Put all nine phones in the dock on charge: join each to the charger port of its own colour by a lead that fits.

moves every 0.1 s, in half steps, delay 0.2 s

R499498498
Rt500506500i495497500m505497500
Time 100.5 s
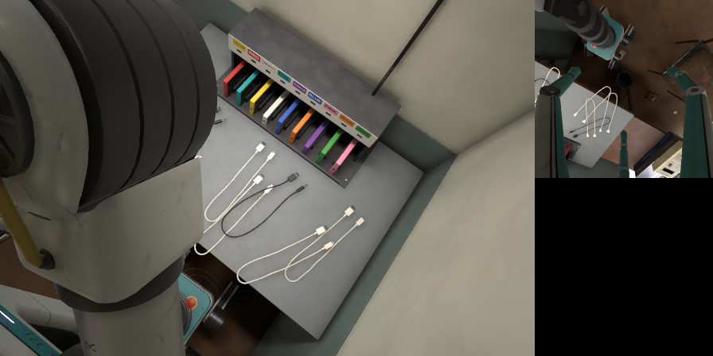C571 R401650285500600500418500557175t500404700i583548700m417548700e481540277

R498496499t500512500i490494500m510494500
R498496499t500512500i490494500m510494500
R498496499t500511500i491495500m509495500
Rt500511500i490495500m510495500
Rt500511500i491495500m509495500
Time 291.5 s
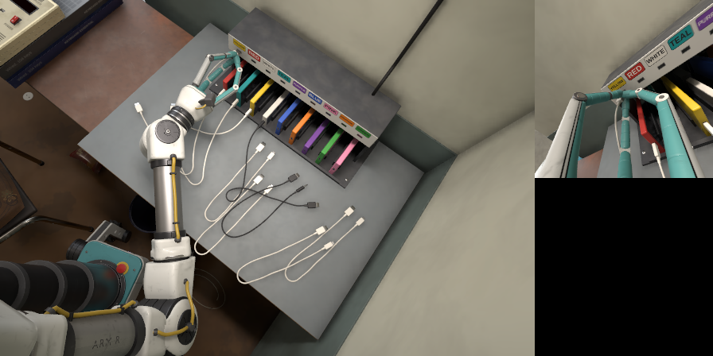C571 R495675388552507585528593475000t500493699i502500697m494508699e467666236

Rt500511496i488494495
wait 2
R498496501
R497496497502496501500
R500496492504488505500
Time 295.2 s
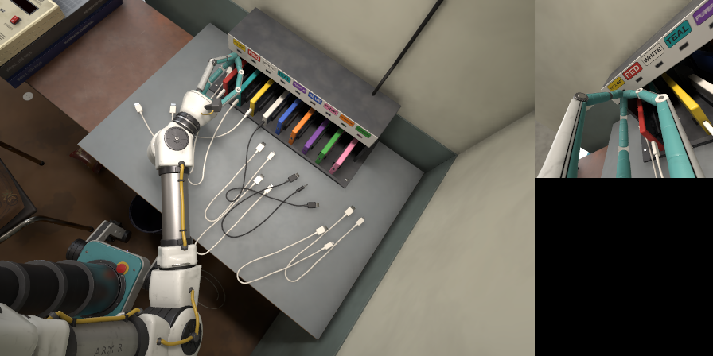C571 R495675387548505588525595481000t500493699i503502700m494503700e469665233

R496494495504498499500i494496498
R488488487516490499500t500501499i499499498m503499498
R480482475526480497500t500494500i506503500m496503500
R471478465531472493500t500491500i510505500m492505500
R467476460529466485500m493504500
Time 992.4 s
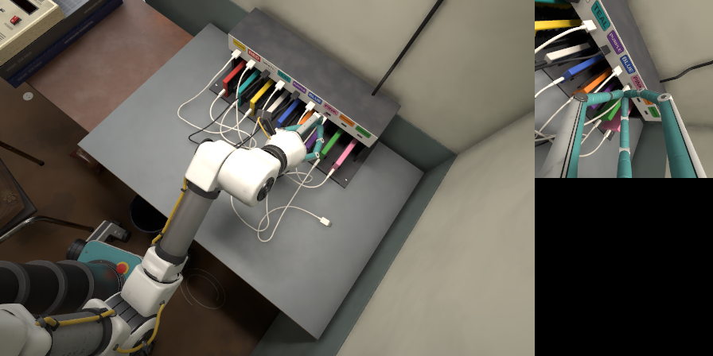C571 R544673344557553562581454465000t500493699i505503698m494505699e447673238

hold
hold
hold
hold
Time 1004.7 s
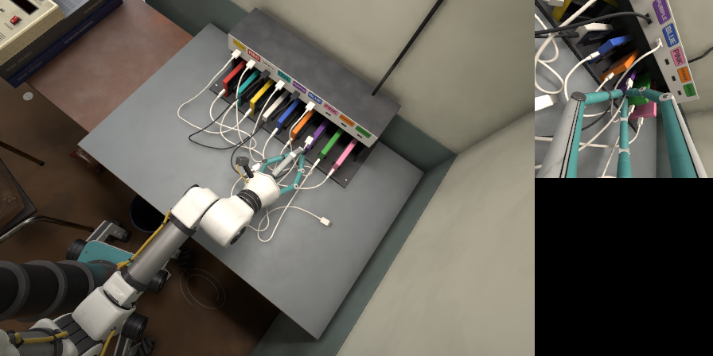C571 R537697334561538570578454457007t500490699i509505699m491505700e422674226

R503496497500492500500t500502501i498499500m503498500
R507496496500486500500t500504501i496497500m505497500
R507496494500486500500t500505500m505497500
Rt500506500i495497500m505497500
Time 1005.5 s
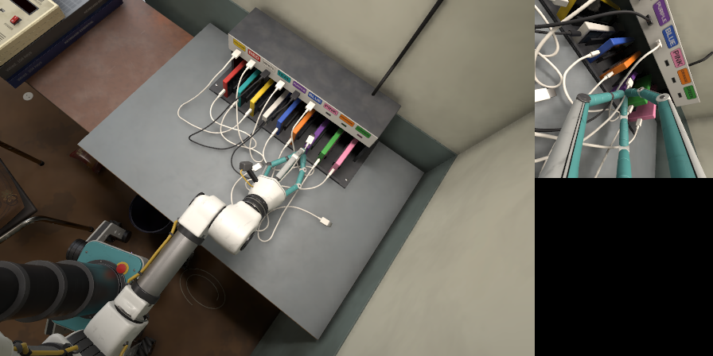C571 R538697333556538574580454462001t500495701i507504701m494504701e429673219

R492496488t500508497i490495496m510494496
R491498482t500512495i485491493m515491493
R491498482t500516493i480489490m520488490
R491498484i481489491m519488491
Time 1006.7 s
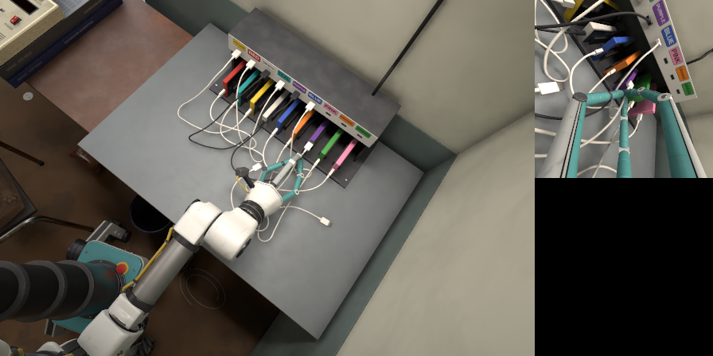C571 R536697330556538574580454463009t500488699i510505699m490505699e427672215

Ri500501500
Ri499500500m501499500
R499496498
hold
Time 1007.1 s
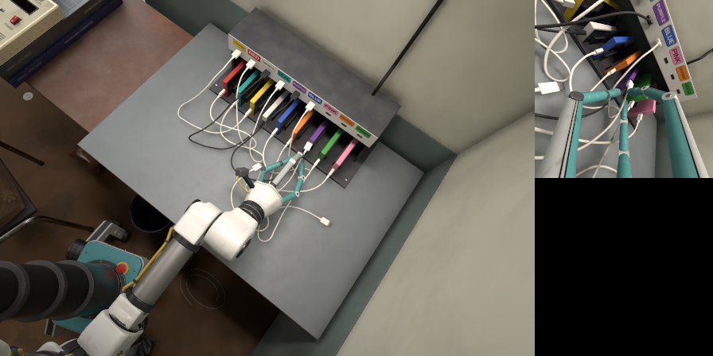C571 R536697330556538574580454462015t500487699i512507699m488507699e427672215

hold
R499498498
hold
hold
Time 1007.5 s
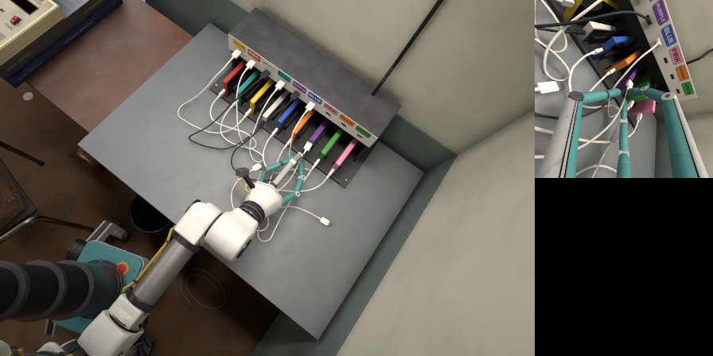C571 R536697330556538574580454463014t500487699i512507699m488507699e428672215

hold
R501498502503498497500
R503500503507496496500
R506502507510492493500
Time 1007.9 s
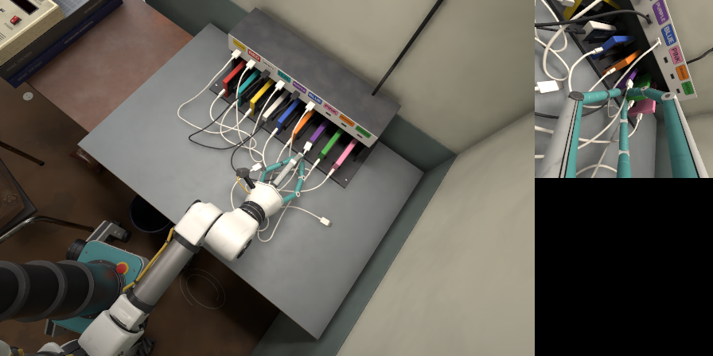C571 R537697330556537574580454462014t500487699i512507699m488507699e428672215

R509504510514490492500
R510504512516490489500
R510502512516492489500
hold
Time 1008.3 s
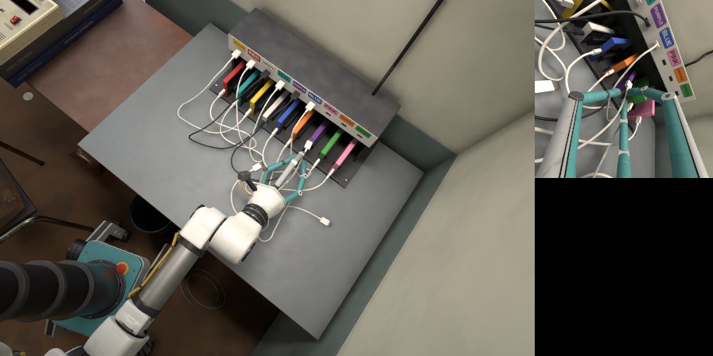C571 R538697331554531578580453463014t500487699i512507699m488506699e431672213

R501500504
hold
hold
R498498501
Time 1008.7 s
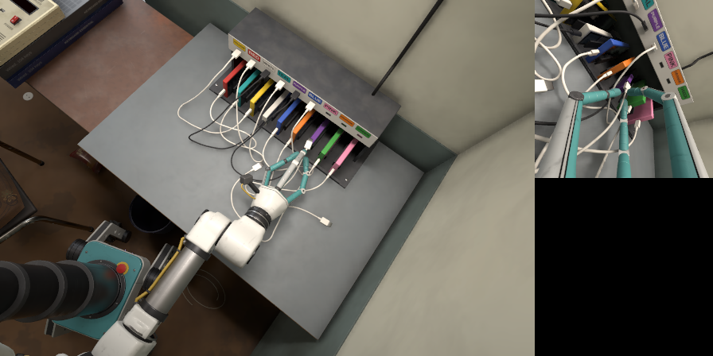C571 R539697332553525581579452463014t500487699i512507699m488506699e435671210

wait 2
R501498504498498492500t500502499i498498499m502499499
R506498507495496485500t500506498i493495497m508496497
R509500510493494477500t500501500i499499500m501499500
R510498514492494473500t500503499i496498499m504498499
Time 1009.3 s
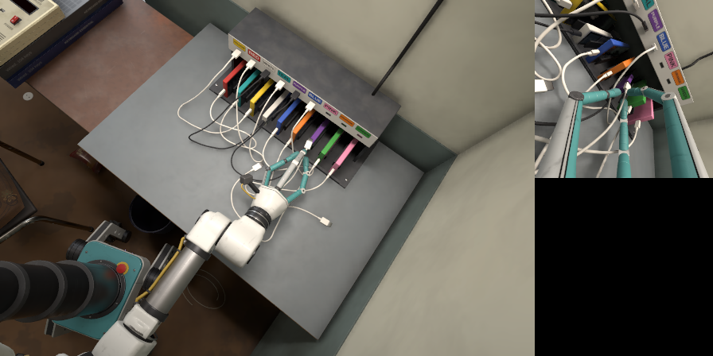C571 R539697333553524581579450463011t500488699i510506699m490506699e436671210

R508500514491496476500t500497502i503502502m497502502
R504498513491498478500t500498501
R501498510
hold
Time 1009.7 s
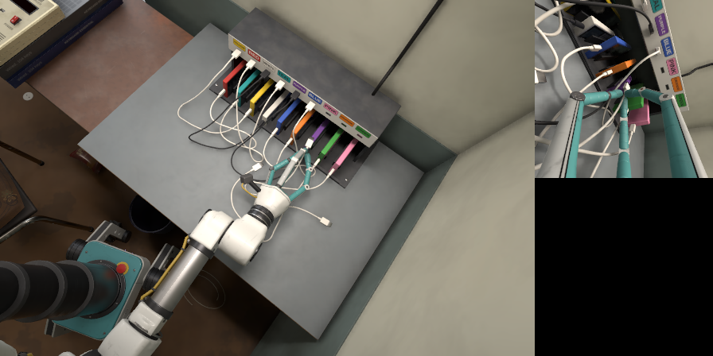C571 R541697335554521582572438468007t500489699i509505699m492505699e437671212

hold
hold
hold
hold
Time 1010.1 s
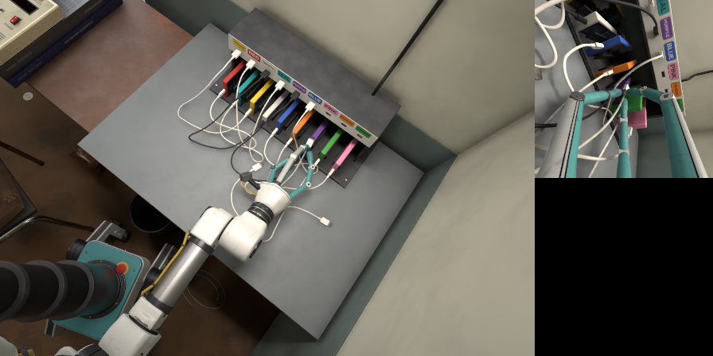C571 R542697336555520581569435470010t500488699i510506700m490506699e437671213

hold
R498496499501502504500t500504500i496498500m504497500
R499496498504502505500
R499496498504502505500t500504500i495497500m505497500
Rt500504500i495497500m505498500
Rt500505500i499500500m505498500
Rt500505500m506497499
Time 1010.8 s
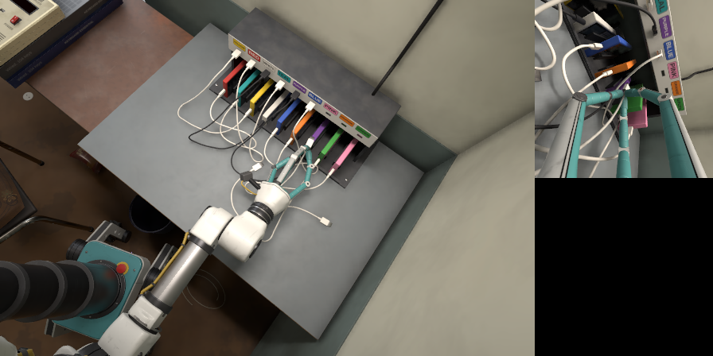C571 R542697336555520581571437468002t500492699i507504700m494503700e436671214

Rt500506500m507496499
Rt500507499m503498498
Rt500506498i494496498m508495497
Rt500510495i488492495m514491493
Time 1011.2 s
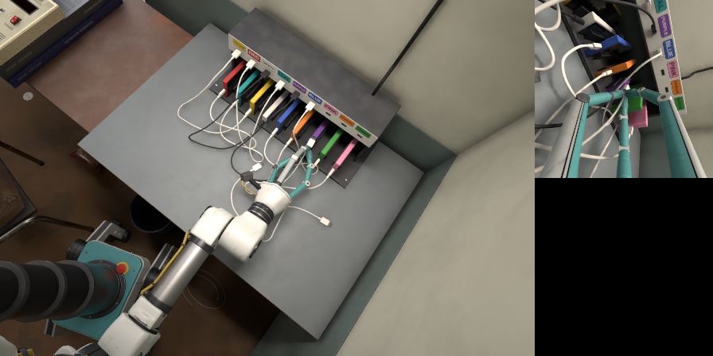C571 R542697336555520581571437468001t500494701i507505700m494504701e436671214

Rm514490494
Rt500509496i489494496m513491495
Rt500511496i489494496m514491494
hold
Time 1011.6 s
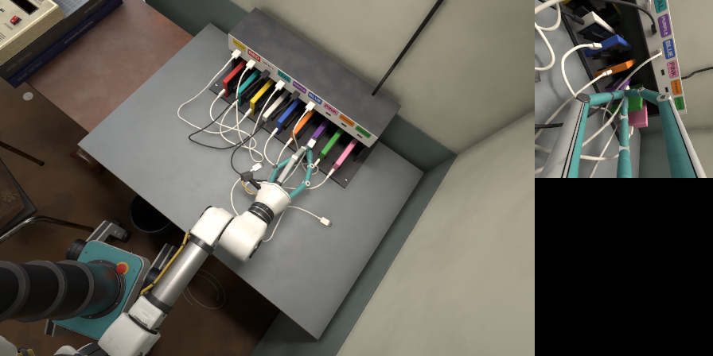C571 R542697336555520581571437468000t500495700i506503700m494504701e436671214

R495498497
R494496493
R491496490
R490496488t500510496m513492495
R490498488t500511496m514491494
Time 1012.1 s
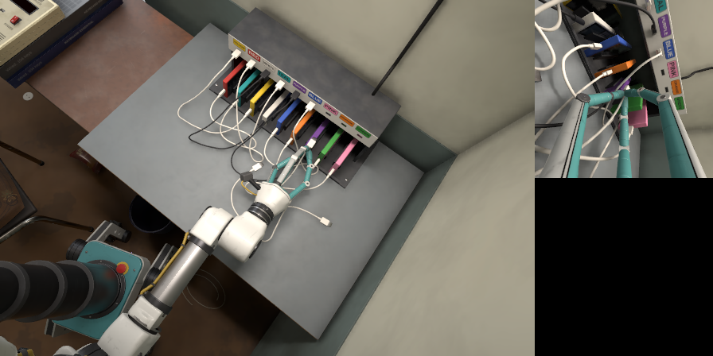C571 R541697335555520581571437468000t500495700i506503700m494504701e436671213

R491498490
R491498492
Rm513492494
Rt500507497i492496497m509494496
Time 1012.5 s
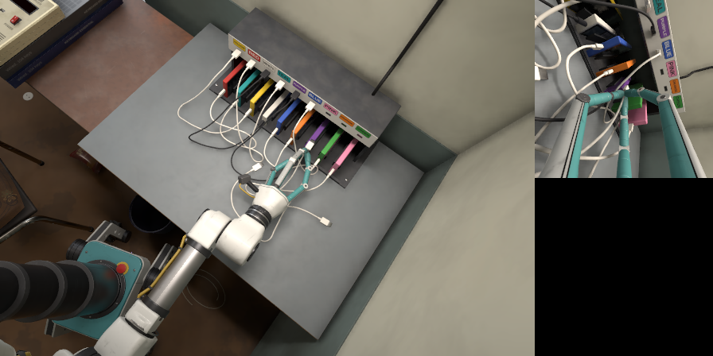C571 R540697334555520581571437468000t500495700i506503700m494504701e435671212

Rt500500498i498499498m502498497
Rt500495499i502502499m497501498
Rt500495499i503503500m496502499
Rt500495500i503503501m496502500
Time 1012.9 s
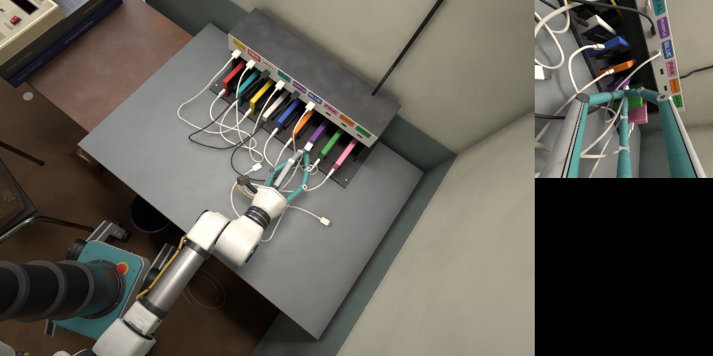C571 R540697333555520581571437468001t500494699i507503699m494504700e435671211

Rt500498500m498501500
Ri501500500
R500498500
R501498504m501500500
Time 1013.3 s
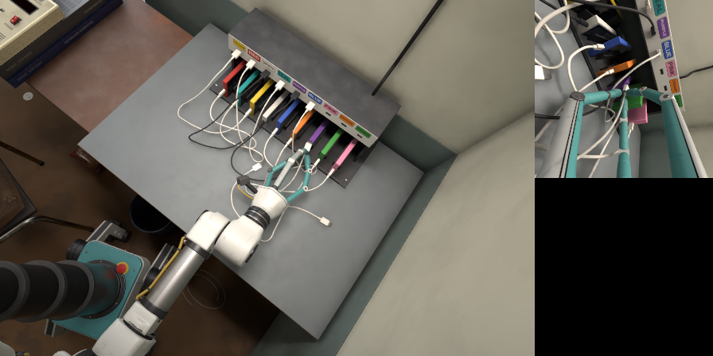C571 R540697333555520581571437468010t500489699i510506700m490506699e434671211

R504498507
R505498511
R506498513
R506498513
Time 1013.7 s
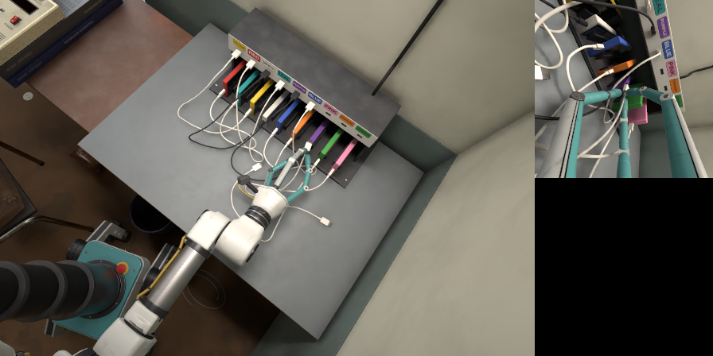C571 R540697334555520581571437468010t500489699i510506699m491506699e435671212

R503496512
hold
hold
Ri499499500m501499500
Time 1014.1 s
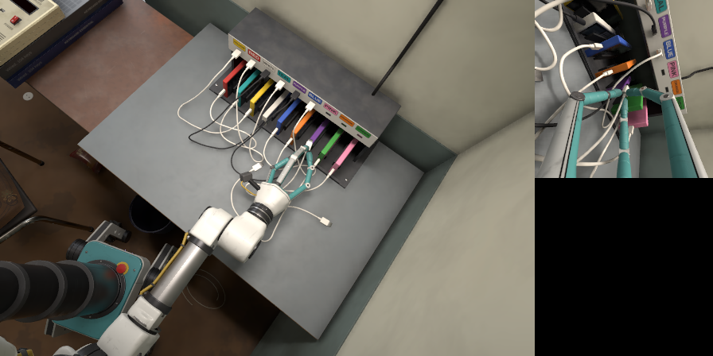C571 R542697336555520581571437468009t500489699i510506699m491506699e436671214

Rt500504499i493496498m506496498
Rt500501500i499500500m499500500
Rt500503499i496498498m504498498
R498498499t500506498i491495497m509495497
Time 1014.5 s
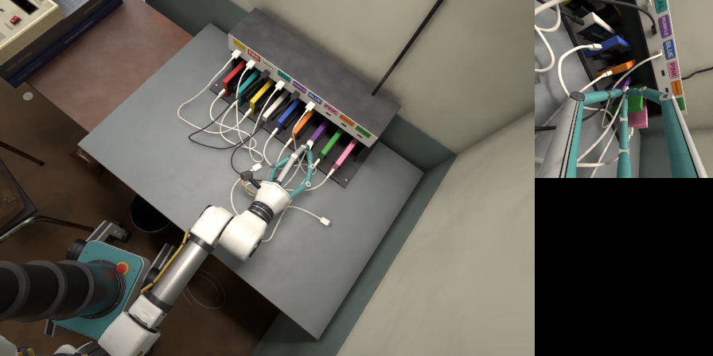C571 R542697336555520581571437468007t500490699i509505699m492505699e436672214

Rt500503500i496498499m505497499
Rt500502500
Ri497498499
hold
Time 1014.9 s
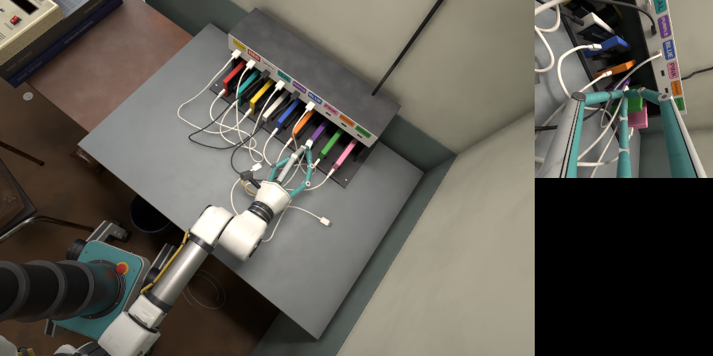C571 R542697336555520581571437468002t500492699i506504698m493504699e436672214

Ri498499500m503498499
Ri497498499m504497498
Rt500507498i491495497m509494496
Rt500512495i485491493m515491493
Rt500513495i483490493m517490492
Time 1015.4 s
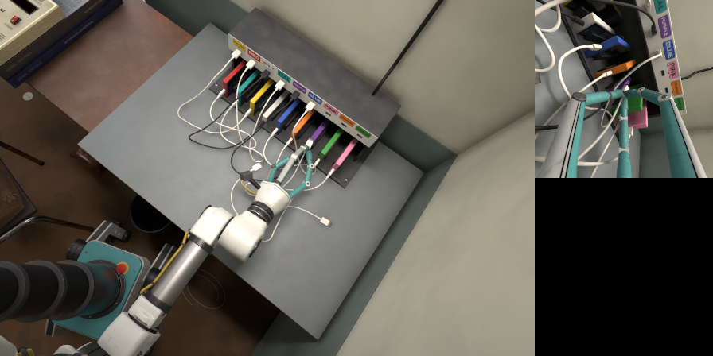C571 R542697336555520581571437468003t500491699i506504699m493504699e436672214

Rt500514494i482489491m519488491
Rt500515494i481488491m519487491
hold
hold
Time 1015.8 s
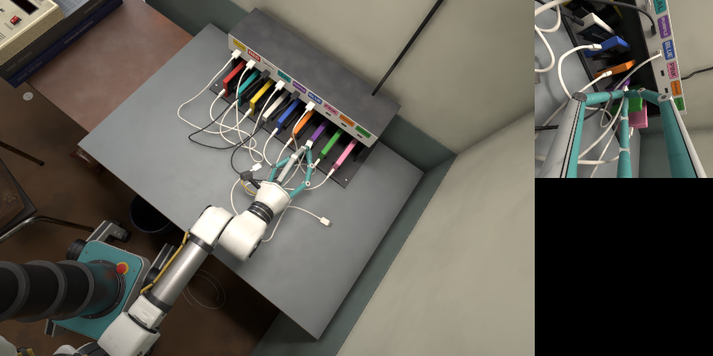C571 R542697336555520581571437468001t500493699i505504699m495505699e436672214

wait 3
R498496501
R498492499
R497488497
R496482495
R496480495
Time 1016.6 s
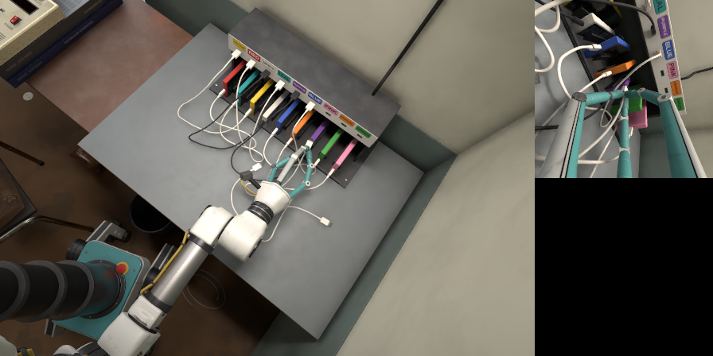C571 R542697336555520581571437468001t500492699i505504698m495504699e436671214

R496482495
R497486497
hold
hold
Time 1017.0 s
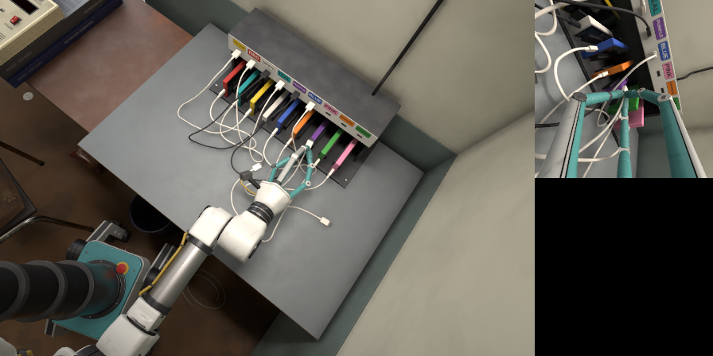C571 R541694335555520581571437468001t500492699i505504698m495504699e436671213

hold
R498496499
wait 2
R496486499500504500500
R495474497501506502500
R493456498501510504500
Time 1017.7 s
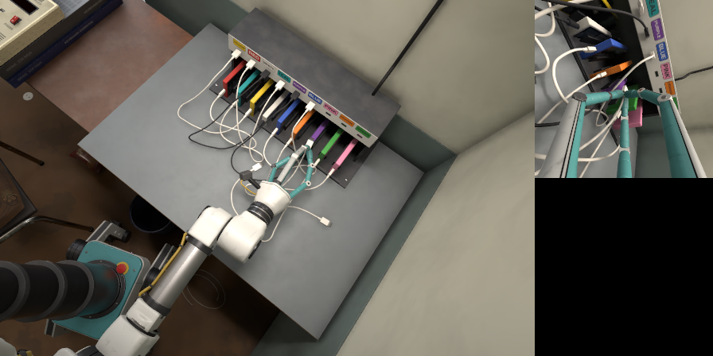C571 R541694335555520581571437468001t500492699i505504698m495504699e435671213

R494444500500514506500
R494436502500516506500
R496432507500518506500
R498432515502518506500
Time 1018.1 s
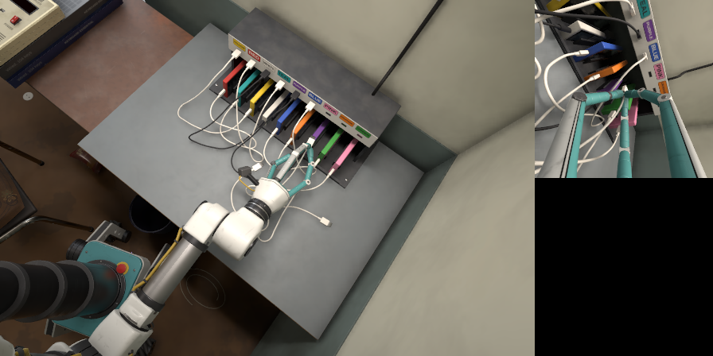C571 R541688335559521578570439464001t500492699i505504698m495504699e429673218

R502438522502518506500
R504450528501516504500
R505464530501512504500
R506476527501510504500
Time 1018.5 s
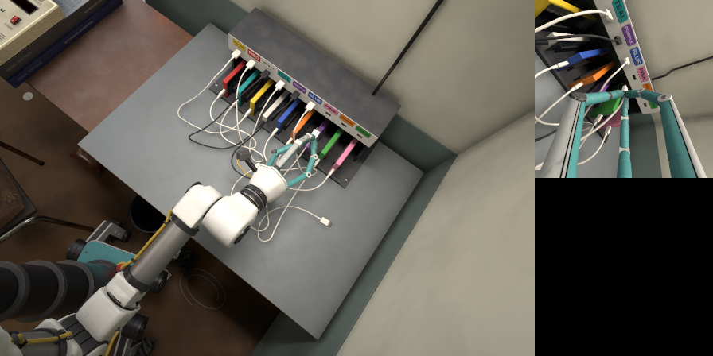C571 R542678337565523572568441457001t500492699i505504698m495504699e422675232

R505486524
hold
R500496506500502500500
hold
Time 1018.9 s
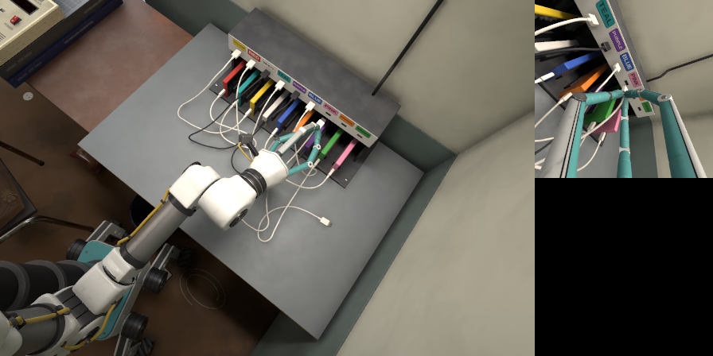C571 R543674341568524569567443453001t500492699i505504698m495504699e420675240

hold
hold
R501498504501500498500
R504500507503498497500
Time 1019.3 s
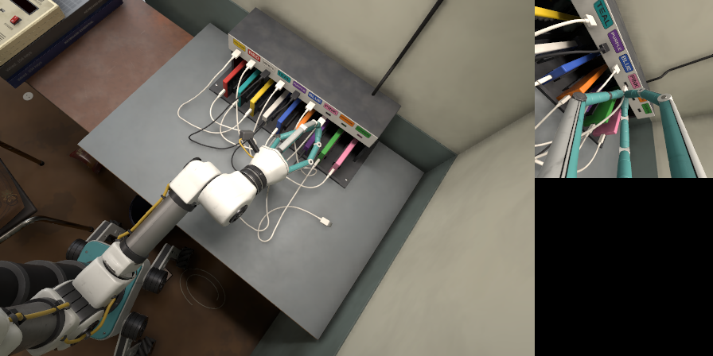C571 R544674342569524568567443453001t500492699i505504698m495504699e420675241

R505502509
R505502509503500497500
R504500507
hold
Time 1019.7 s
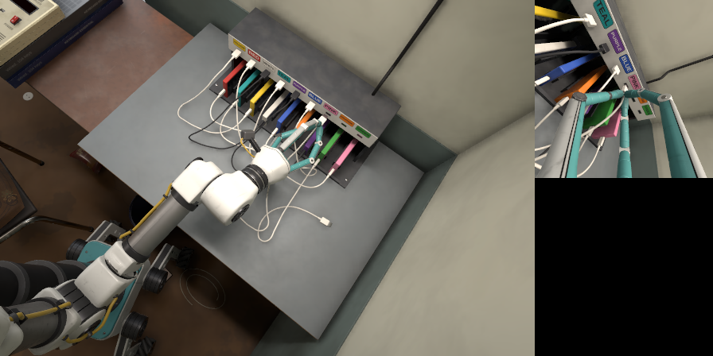C571 R544675343569523569567443452001t500492699i505504698m495504699e421675241

R501498502
hold
hold
hold
hold
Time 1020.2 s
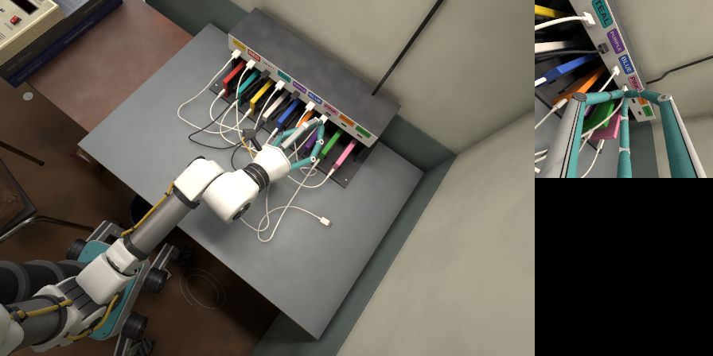C571 R545675344569521569566442452001t500492699i505504698m495504699e421675243

R498498501
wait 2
R500498500
R501498502
hold
R501496502
R501496502
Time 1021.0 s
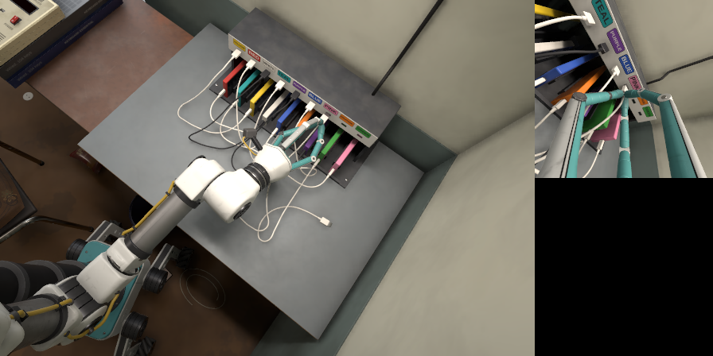C571 R546675344569521569566442452001t500492699i505504698m495504699e421675243

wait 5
R498496499
hold
R497496497
hold
R498496499502500499500
hold
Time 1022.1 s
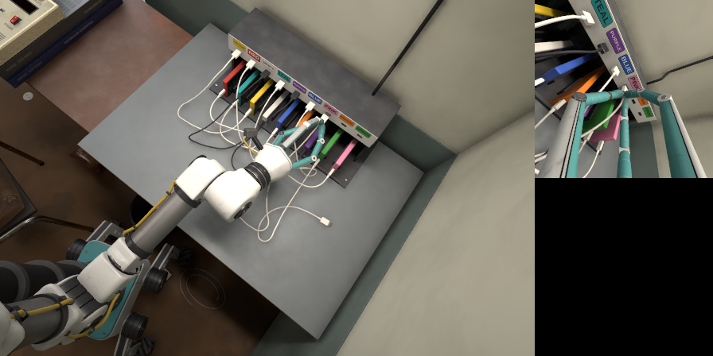C571 R546675344569522569566442452001t500492699i505504698m495504699e422675243

R500496500
R501496502
hold
hold
hold
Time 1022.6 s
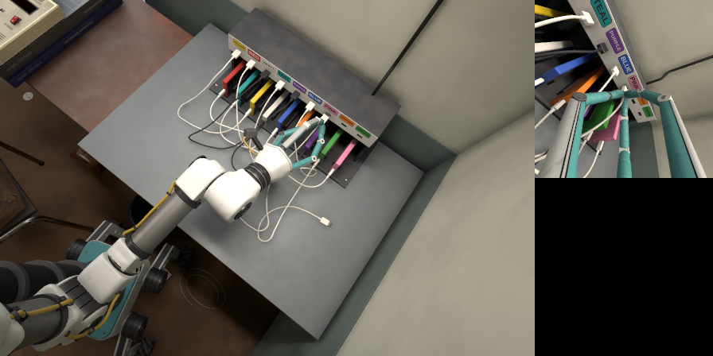C571 R546675344569521569566443451001t500492699i505504698m495504699e422675243

hold
hold
R501496502
R501496504
hold
R501496504
R502496506
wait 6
R502496506
R504496507
hold
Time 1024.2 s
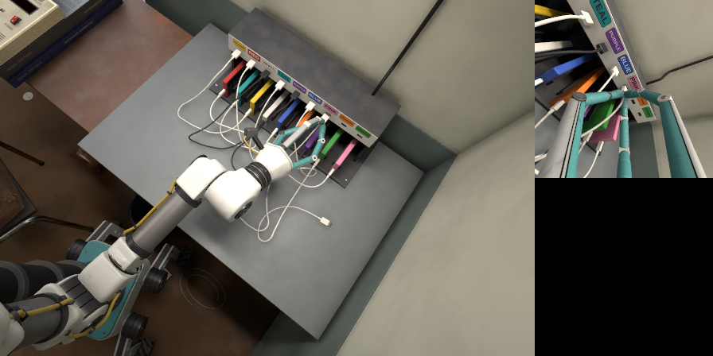C571 R546675344569521569566443451001t500492699i505504698m495504699e422675244

R505498509
R505498511
R507498510
R507496510
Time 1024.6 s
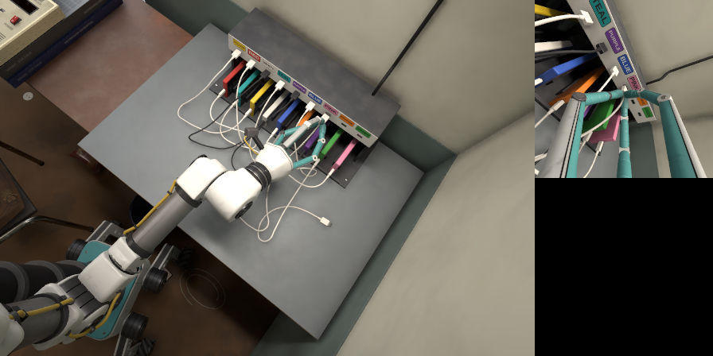C571 R546675345569521569566443451001t500492699i505504698m495504699e422675244

hold
hold
hold
hold
